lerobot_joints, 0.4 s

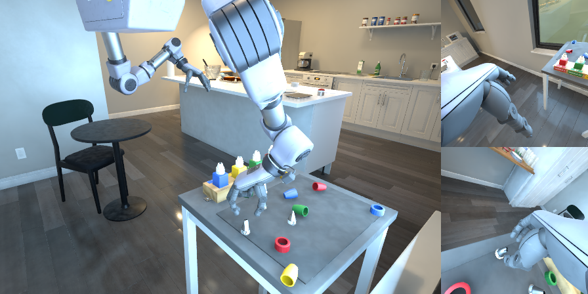R joints -50 48 106 77 -67 -124, 33 -404 928, 0 0 -100, -46 89 0, 40, tips 15 19 124, 23 74 125, 5 74 125, -11 40 66, -27 37 59. L joints 9 12 114 49 -95 -16, 460 194 1146, -18 -27 -95, -77 64 -3, 96, tips 15 12 123, 26 -105 124, 5 -106 125, -16 -106 122, -40 -102 103. Torso joints 713. Base. Camera -470 -720 1347, 72 59 -37, 63 -77 1
{"right_j1.pos": -50.3, "right_j2.pos": 48.1, "right_j3.pos": 106.0, "right_j4.pos": 77.4, "right_j5.pos": -66.7, "right_j6.pos": -123.7, "right_grip.pos": 41, "right_thumb_x.pos": 14.9, "right_thumb_y.pos": 19.4, "right_thumb_z.pos": 124.2, "right_index_x.pos": 22.9, "right_index_y.pos": 74.2, "right_index_z.pos": 125.5, "right_middle_x.pos": 5.0, "right_middle_y.pos": 73.7, "right_middle_z.pos": 125.2, "right_ring_x.pos": -11.3, "right_ring_y.pos": 40.0, "right_ring_z.pos": 65.7, "right_little_x.pos": -27.0, "right_little_y.pos": 37.5, "right_little_z.pos": 59.1, "left_j1.pos": 9.4, "left_j2.pos": 12.0, "left_j3.pos": 114.2, "left_j4.pos": 48.5, "left_j5.pos": -94.8, "left_j6.pos": -16.3, "left_grip.pos": 100, "left_thumb_x.pos": 15.0, "left_thumb_y.pos": 12.0, "left_thumb_z.pos": 123.1, "left_index_x.pos": 25.9, "left_index_y.pos": -105.4, "left_index_z.pos": 124.4, "left_middle_x.pos": 5.0, "left_middle_y.pos": -106.2, "left_middle_z.pos": 125.3, "left_ring_x.pos": -16.1, "left_ring_y.pos": -106.3, "left_ring_z.pos": 121.7, "left_little_x.pos": -39.7, "left_little_y.pos": -102.0, "left_little_z.pos": 103.2, "t1.pos": 712.9, "forward.pos": 0.0, "left.pos": 0.0, "turn_left.pos": 0.0}

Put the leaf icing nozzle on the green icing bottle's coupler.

{"right_j1.pos": -49.1, "right_j2.pos": 46.0, "right_j3.pos": 104.5, "right_j4.pos": 75.7, "right_j5.pos": -67.9, "right_j6.pos": -124.9, "right_grip.pos": 41, "right_thumb_x.pos": 14.8, "right_thumb_y.pos": 19.5, "right_thumb_z.pos": 124.2, "right_index_x.pos": 22.6, "right_index_y.pos": 74.0, "right_index_z.pos": 124.8, "right_middle_x.pos": 5.0, "right_middle_y.pos": 74.4, "right_middle_z.pos": 125.0, "right_ring_x.pos": -11.5, "right_ring_y.pos": 40.2, "right_ring_z.pos": 65.7, "right_little_x.pos": -27.2, "right_little_y.pos": 37.5, "right_little_z.pos": 58.9, "left_j1.pos": 9.4, "left_j2.pos": 12.0, "left_j3.pos": 114.2, "left_j4.pos": 48.5, "left_j5.pos": -94.8, "left_j6.pos": -16.3, "left_grip.pos": 100, "left_thumb_x.pos": 15.0, "left_thumb_y.pos": 12.0, "left_thumb_z.pos": 123.1, "left_index_x.pos": 25.9, "left_index_y.pos": -105.4, "left_index_z.pos": 124.4, "left_middle_x.pos": 5.0, "left_middle_y.pos": -106.2, "left_middle_z.pos": 125.3, "left_ring_x.pos": -16.1, "left_ring_y.pos": -106.3, "left_ring_z.pos": 121.7, "left_little_x.pos": -39.7, "left_little_y.pos": -102.0, "left_little_z.pos": 103.2, "t1.pos": 712.9, "forward.pos": 0.1, "left.pos": 0.1, "turn_left.pos": 0.0}
